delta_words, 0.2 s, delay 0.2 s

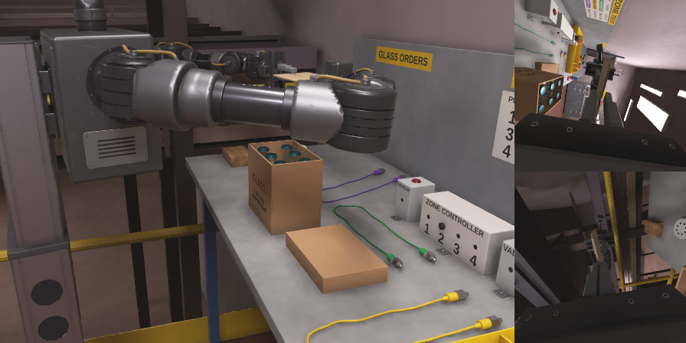R 147 173 1191, -45 0 89, 0 100 0, 2. L 94 173 1298, 45 0 -89, 0 -100 0, 13. Base. Camera 504, 0 33 94, 100 0 0

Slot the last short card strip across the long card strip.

R right 0 close 2 L left 2 up 1 away 5 open 13 B500500500
